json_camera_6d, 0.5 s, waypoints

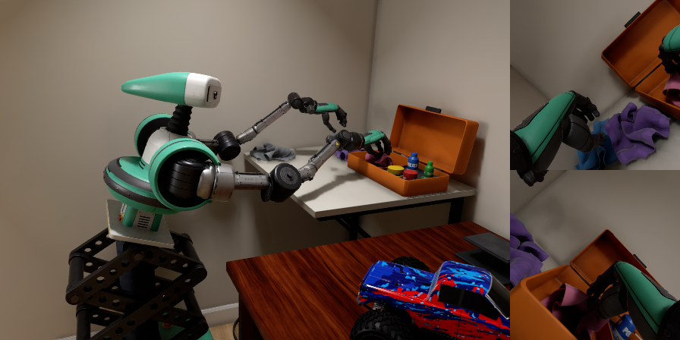R 477 -66 1599, 65 62 44, 59 -78 22, 3, tips 13 32 124, 22 49 125, 4 51 126, -12 47 122, -28 49 109. L 347 -179 1766, 49 76 43, -84 54 1, 30, tips 15 -24 125, 21 -69 125, 4 -69 125, -12 -70 122, -28 -71 109. Base. Camera 498, 1 -95 -31
{"right": {"position": [0.477, -0.066, 1.599], "rotation": [-0.476, -0.119, 0.871, 0.590, -0.778, 0.217], "gripper": 0.003, "thumb": [0.013, 0.032, 0.124], "index": [0.022, 0.049, 0.125], "middle": [0.004, 0.051, 0.126], "ring": [-0.012, 0.047, 0.122], "little": [-0.028, 0.049, 0.109]}, "left": {"position": [0.347, -0.179, 1.766], "rotation": [0.220, 0.367, -0.904, -0.843, 0.538, 0.013], "gripper": 0.030, "thumb": [0.015, -0.024, 0.125], "index": [0.021, -0.069, 0.125], "middle": [0.004, -0.069, 0.125], "ring": [-0.012, -0.070, 0.122], "little": [-0.028, -0.071, 0.109]}, "base": [0.000, 0.000, 0.000]}

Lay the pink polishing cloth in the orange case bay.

{"right": {"position": [0.486, -0.058, 1.604], "rotation": [-0.476, -0.120, 0.871, 0.590, -0.778, 0.215], "gripper": 0.000, "thumb": [0.016, 0.044, 0.121], "index": [0.021, 0.042, 0.122], "middle": [0.004, 0.047, 0.124], "ring": [-0.012, 0.047, 0.121], "little": [-0.028, 0.050, 0.109]}, "left": {"position": [0.347, -0.179, 1.766], "rotation": [0.220, 0.367, -0.904, -0.843, 0.538, 0.013], "gripper": 0.031, "thumb": [0.015, -0.024, 0.125], "index": [0.021, -0.069, 0.125], "middle": [0.004, -0.069, 0.125], "ring": [-0.013, -0.069, 0.122], "little": [-0.028, -0.071, 0.109]}, "base": [0.000, 0.000, 0.000]}
